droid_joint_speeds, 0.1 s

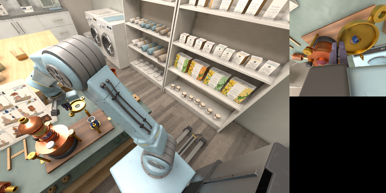R joints -28 29 -4 95 -15 65 15, 530 228 161, 0 1 -100, -16 -99 -1, 4. Torso joints 418. Base. Camera 0 134 643, 51 -43 -75, -65 -76 0

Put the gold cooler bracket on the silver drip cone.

[0.13, -0.53, 0.32, 0.71, -0.09, -0.22, -0.95, 1.00, 0.000, 0.000, 0.000, 0.00]
